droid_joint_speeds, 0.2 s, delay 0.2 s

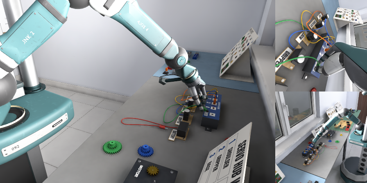R joints -48 39 91 9 -47, 513 488 72, 46 -14 -88, 11 99 -10, 2, tips 16 35 124, 16 59 126, 7 44 64. Torso joints 491. Base. Camera 636 -205 452, -46 77 -44, 86 52 1

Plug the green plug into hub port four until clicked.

[-0.11, 0.58, -1.13, 1.30, -0.20, 1.00, 0.004, 0.006, -0.005, 0.000, -0.010, -0.005, 0.000, 0.000, 0.000, 0.000, 0.000, 0.000, 0.00]
